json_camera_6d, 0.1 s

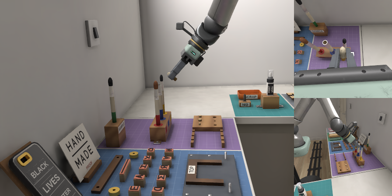R 87 -79 1036, -62 74 26, 10 -25 96, 15. Base. Camera 374, -7 -97 -25
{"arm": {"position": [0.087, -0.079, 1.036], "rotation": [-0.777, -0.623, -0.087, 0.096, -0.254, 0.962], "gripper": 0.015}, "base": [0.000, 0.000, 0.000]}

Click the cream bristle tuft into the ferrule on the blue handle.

{"arm": {"position": [0.072, -0.095, 1.015], "rotation": [-0.594, -0.789, -0.154, 0.087, -0.253, 0.963], "gripper": 0.000}, "base": [0.000, 0.000, 0.000]}
